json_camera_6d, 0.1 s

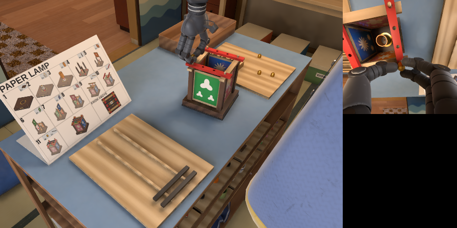R 80 -206 1070, -1 74 68, -69 48 -54, 5, tips 0 -16 159, 15 13 159, -15 11 160. Base. Camera 797, 0 -74 -68
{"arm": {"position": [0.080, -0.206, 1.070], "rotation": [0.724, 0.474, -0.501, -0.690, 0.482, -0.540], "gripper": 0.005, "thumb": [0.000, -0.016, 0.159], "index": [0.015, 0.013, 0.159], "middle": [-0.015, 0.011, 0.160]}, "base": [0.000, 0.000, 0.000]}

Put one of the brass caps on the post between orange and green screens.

{"arm": {"position": [0.082, -0.201, 1.077], "rotation": [0.724, 0.474, -0.502, -0.690, 0.481, -0.540], "gripper": 0.000, "thumb": [0.000, -0.013, 0.158], "index": [0.015, 0.009, 0.158], "middle": [-0.015, 0.010, 0.159]}, "base": [0.000, 0.000, 0.000]}
